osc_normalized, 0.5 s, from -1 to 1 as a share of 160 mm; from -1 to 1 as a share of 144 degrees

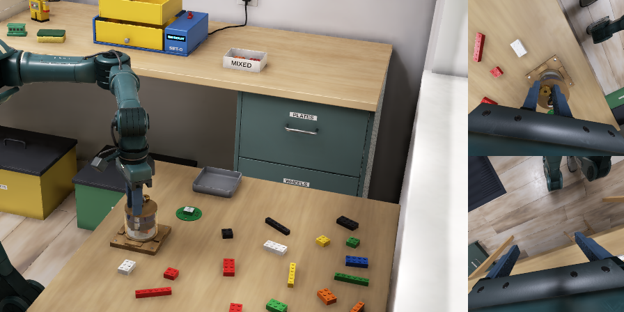R 341 -239 165, 0 0 -100, 0 100 0, 110. L 533 131 106, 1 0 -100, -78 62 0, 25. Base. Camera 1274 -1007 946, -36 81 -46, 90 43 5

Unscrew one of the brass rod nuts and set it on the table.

[0.000, 0.000, 0.000, 0.000, 0.000, 0.000, -1.00, 0.018, -0.005, 0.002, 0.000, 0.001, 0.291, 1.00, 0.000, 0.000, 0.000]
